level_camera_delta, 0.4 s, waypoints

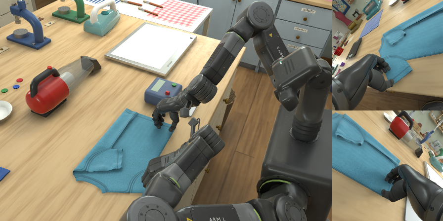R 52 744 760, 1 100 0, -92 1 38, 28, tips 15 25 124, 21 68 125, 4 68 125, -12 69 121, -28 71 110. L 38 745 523, -1 100 -1, 100 1 4, 28, tips 15 -26 124, 21 -69 125, 4 -69 126, -13 -69 121, -28 -71 109. Camera 1649, 5 66 75, 100 -7 0

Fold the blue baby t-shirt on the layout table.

R500507500500500500501t500500500i501501500l500500500 L500507500500500500501t500500500i500500500m500500500r500500500l500501500
